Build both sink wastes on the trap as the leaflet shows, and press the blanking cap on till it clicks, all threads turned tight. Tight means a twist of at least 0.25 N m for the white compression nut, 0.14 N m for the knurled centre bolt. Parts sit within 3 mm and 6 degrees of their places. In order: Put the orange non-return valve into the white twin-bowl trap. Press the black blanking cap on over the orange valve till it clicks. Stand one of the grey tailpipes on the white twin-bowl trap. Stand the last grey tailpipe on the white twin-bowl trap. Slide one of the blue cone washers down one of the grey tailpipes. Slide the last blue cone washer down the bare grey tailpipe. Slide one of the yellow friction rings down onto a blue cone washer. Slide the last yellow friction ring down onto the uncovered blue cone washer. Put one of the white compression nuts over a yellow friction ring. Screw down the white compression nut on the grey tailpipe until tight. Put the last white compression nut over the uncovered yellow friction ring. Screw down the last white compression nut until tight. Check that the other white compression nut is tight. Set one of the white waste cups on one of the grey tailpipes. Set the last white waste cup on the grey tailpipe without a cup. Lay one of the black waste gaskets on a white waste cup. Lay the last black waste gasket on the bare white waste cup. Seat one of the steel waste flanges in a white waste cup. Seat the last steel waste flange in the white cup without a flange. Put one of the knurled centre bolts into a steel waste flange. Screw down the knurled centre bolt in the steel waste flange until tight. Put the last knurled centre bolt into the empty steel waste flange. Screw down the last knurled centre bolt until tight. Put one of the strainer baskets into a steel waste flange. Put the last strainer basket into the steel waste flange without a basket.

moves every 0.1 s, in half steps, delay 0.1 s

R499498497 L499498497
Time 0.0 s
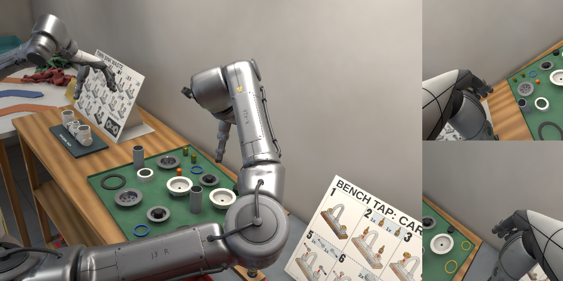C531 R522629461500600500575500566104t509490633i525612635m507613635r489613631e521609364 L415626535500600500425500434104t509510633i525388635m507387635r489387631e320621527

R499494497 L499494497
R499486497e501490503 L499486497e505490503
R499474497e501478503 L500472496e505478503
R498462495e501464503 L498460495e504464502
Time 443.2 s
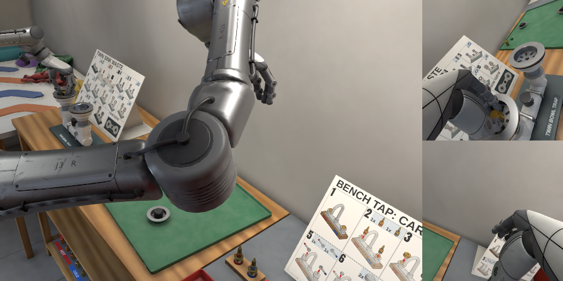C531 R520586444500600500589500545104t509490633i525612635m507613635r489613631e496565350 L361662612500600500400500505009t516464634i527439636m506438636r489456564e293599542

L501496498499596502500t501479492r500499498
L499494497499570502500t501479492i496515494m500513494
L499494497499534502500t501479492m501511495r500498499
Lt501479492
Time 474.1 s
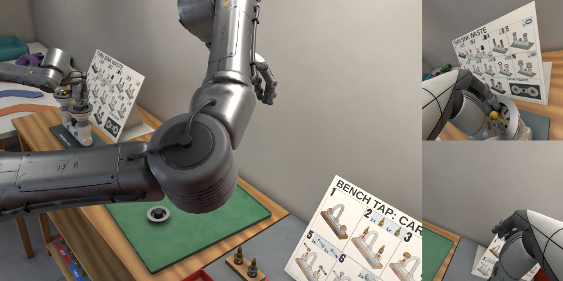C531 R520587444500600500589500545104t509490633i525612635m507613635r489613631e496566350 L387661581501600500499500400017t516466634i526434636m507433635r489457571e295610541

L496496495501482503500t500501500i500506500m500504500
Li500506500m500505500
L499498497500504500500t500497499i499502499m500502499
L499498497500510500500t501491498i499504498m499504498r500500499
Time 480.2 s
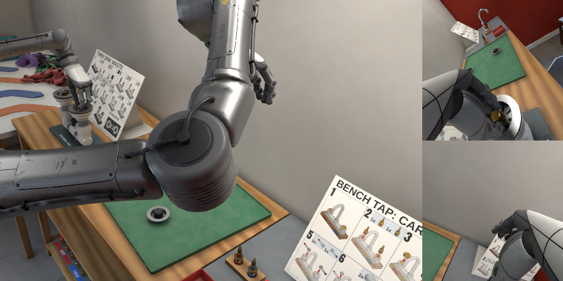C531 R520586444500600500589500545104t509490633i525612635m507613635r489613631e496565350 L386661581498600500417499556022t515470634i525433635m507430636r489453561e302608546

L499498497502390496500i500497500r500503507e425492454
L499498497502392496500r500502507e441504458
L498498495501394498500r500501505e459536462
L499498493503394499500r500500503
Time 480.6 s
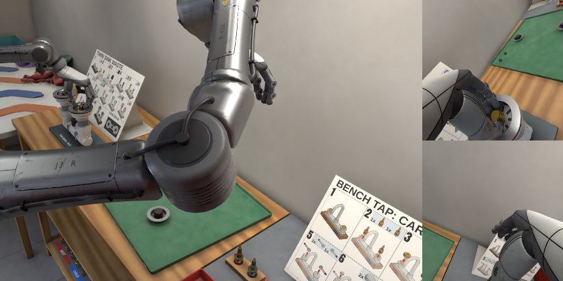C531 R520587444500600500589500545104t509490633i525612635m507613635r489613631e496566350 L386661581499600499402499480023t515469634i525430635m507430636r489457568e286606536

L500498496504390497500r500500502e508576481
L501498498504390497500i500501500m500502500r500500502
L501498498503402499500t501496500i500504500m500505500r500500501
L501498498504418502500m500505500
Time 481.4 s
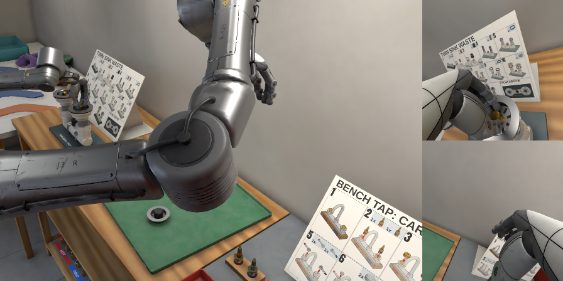C531 R520587444500600500589500545104t509490633i525612635m507613635r489613631e496566350 L386661581501600500474500403015t516467634i525436635m507436636r489457571e293626534

L497498496500508500500i500503500
L497498496500516500500t500495499i499502499m500505498
L497498496500534500500t501491498i499504498m500507498r500500497
L497496496502554501500t501488497i499505498m500508497
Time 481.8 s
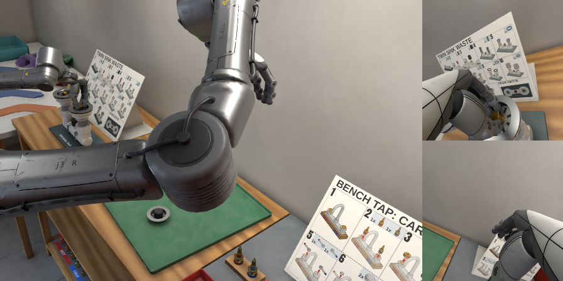C531 R520587444500600500589500545104t509490633i525612635m507613635r489613631e496566350 L386661581500600500466500406013t516466634i526438636m507437635r489457571e292625534

L497496496500580500500t501487497i499506498r500500497
L497498496500602500500t501487496m499508496r500500497
L497498496500610500500t501488496r500500497
L496498498500608500500t501488496r500500497e503420524
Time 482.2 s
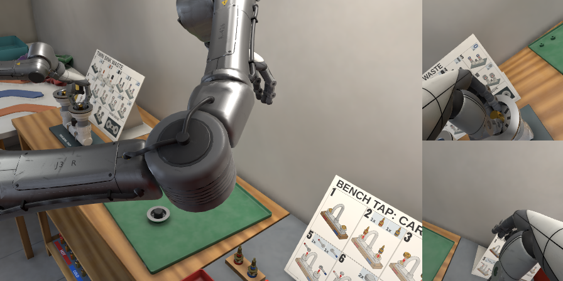C531 R520586444500600500589500545104t509490633i525612635m507613635r489613631e496566350 L386661581499600500418499443011t516465634i526438635m506437635r489457567e284616532

L498498499498608499500t500489497m500508497r500499497
L497498501499608497500t500489497r500499497
L498496499499610497500t500489497r500499497
L498496499498612499500t500489497
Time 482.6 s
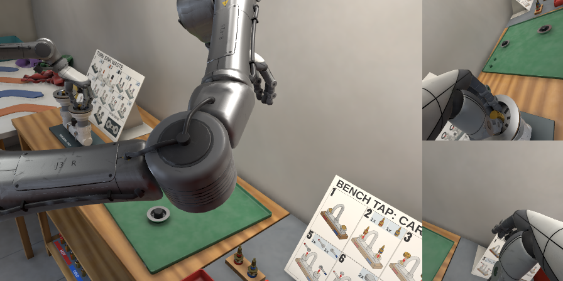C531 R520587444500600500589500545104t509490633i525612635m507613635r489613631e496565350 L386661581499600501401499517011t516465634i526438635m506437635r489456563e288604538

L500496500498614499500t500488497r500499498
L500496500497614501500t500488497
L500496500499606502500t500489496r500498499
L501496498499592502500t500489496i499507497e593504535
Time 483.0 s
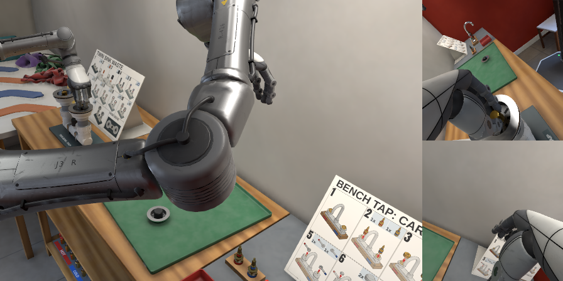C531 R520587444500600500589500545104t509490633i525612635m507613635r489613631e496565350 L386661581500600500444500583011t516464634i526438635m506437636r489455561e306607548

L501496498500562500500t500489496e559492521
L501496498502528501500t500489497
Lt500489497i498506498
Lt500489497
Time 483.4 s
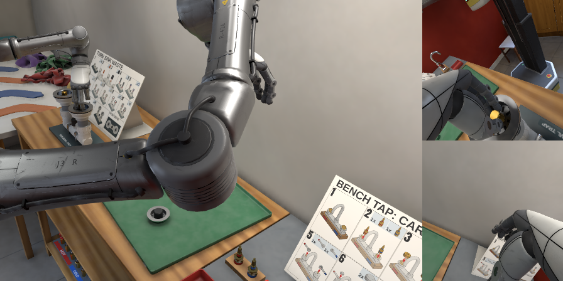C531 R520586444500600500589500545104t509490633i525612635m507613635r489613631e496565350 L386661581500600500478500598011t516465633i526439635m507437636r489453560e317606552

Lt500490497i498505498m500507497
L501494498500498500500t500495499i500503499m500503499
Lt500501500i501500500m499500500
L501494498500496500500m500499500
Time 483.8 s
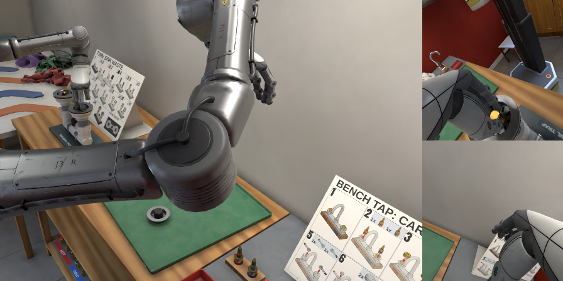C531 R520586444500600500589500545104t509490633i525612635m507613635r489613631e496565350 L386661581500600500478500597012t516465634i526438635m507437636r489453560e318606552

L501494498500490500500t500501500i500499500
L499494497500470500500m500499500
L497496496500446500500t500502500i499499500m500498500
L496498495500418500500t500503500i499497499m500496500e430472478
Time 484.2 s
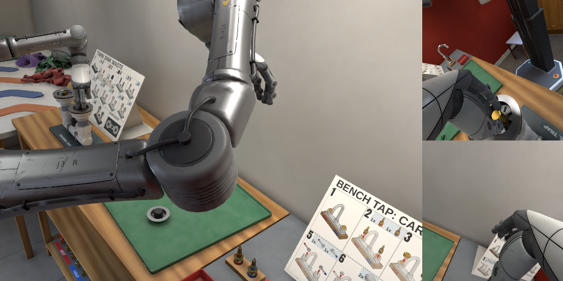C531 R520587444500600500589500545104t509490633i525612635m507613635r489613631e496565350 L387660581500600499463500593015t516467634i527436636m506436636r489453560e315606552

L495498497501398498500
L496496498501388498500t500501500
L497496496501386498500i500497500m500497499r500502505
L498496495501396498500t500499500
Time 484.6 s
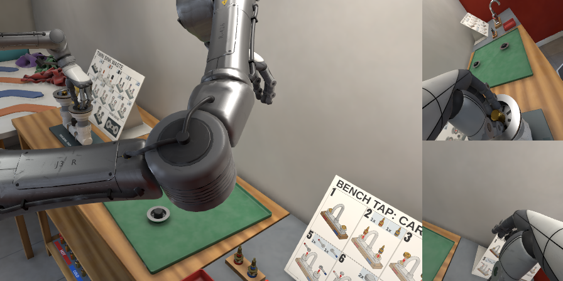C531 R520586444500600500589500545104t509490633i525612635m507613635r489613631e496565350 L386661581499600499410499544021t515469634i526433635m507432636r489453561e298597545

L500496496501412498500i500498501m500498500r500501506
L502498496503420499500r500501506
L500500496503422499500r500501505e468498480
L499498493502420496500e463582473
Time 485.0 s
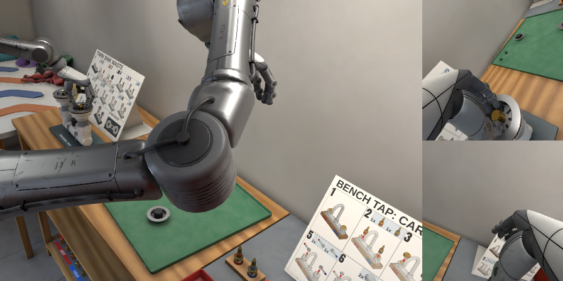C531 R520587444500600500589500545104t509490633i525612635m507613635r489613631e496565350 L386661581498600499402498481022t515468634i526430636m507430635r489456569e288584539

L498498495502416496500r500501502
L497500496503406499500
L501496498504394500500
L504498497504386500500
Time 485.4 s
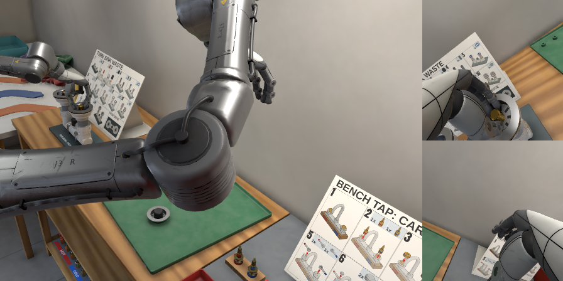C531 R520586444500600500589500545104t509490633i525612635m507613635r489613631e496565350 L385661581500600498432499426022t515468634i526431636m507430636r489457571e283601535

L504498497503386499500i500503500m500502500
L501498498502402501500t501496501i500506500m500505500
L498496499504422502500i500506500m500505500
L496496498501450503500i499506500m500505500
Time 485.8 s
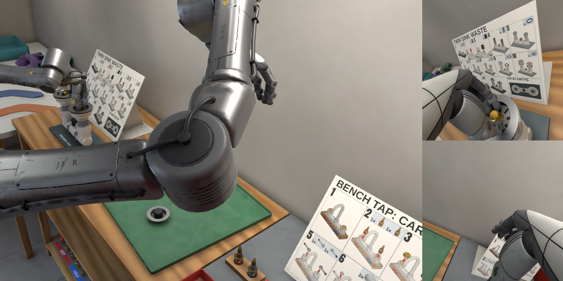C531 R520587444500600500589500545104t509490633i525612635m507613635r489613631e496565350 L386661581501600500501500400017t516467634i526434636m507433636r489457571e295613540

L497496496501476503500t500499500i499506500m500505500
L497498496i500507499m500506499
Lt501495499i500503499m500502499
L499498497499508502500t501488497i499504498m500503498r500499498
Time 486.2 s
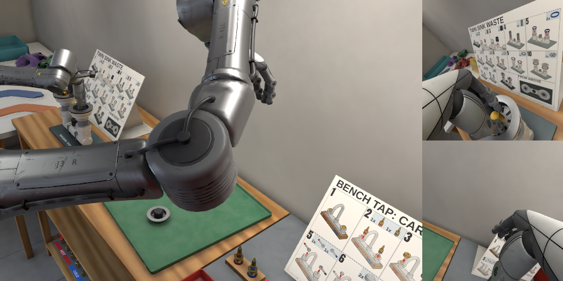C531 R520586444500600500589500545104t509490633i525612635m507613635r489613631e496565350 L386661581500600500518500402013t516467635i526439636m507437636r489457571e301617543

L500498496500518500500t502483495i498506497m500505497r500500497
L497498496500536500500t502482495i498507497m500507497r500500497
L497498496500556500500t502484495i498508497r500500497
L497498496500576500500t501484495r500500497
